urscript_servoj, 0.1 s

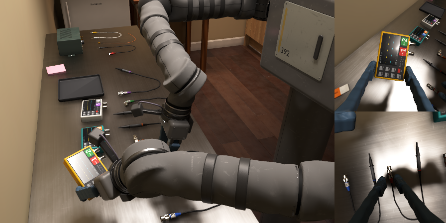R joints 92 13 -103 99 -132 95 70, 516 18 907, 23 -4 -97, -17 -99 0, 20. L joints 78 35 -85 75 -84 54 -57, 688 62 953, 26 -69 -68, -94 -35 0, 69. Camera 750 601 1490, -33 -77 -55, -92 40 -1
servoj([1.6051, 0.2264, -1.7925, 1.7226, -2.3002, 1.6513, 1.2153]) # right
rq_move(214) # right
servoj([1.3599, 0.6070, -1.4814, 1.3146, -1.4647, 0.9448, -0.9864]) # left
rq_move(114) # left

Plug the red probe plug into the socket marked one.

servoj([1.5604, 0.2260, -1.7574, 1.5948, -2.1585, 1.6486, 1.0624]) # right
servoj([1.3591, 0.6086, -1.4799, 1.3161, -1.4631, 0.9438, -0.9876]) # left
rq_move(134) # left
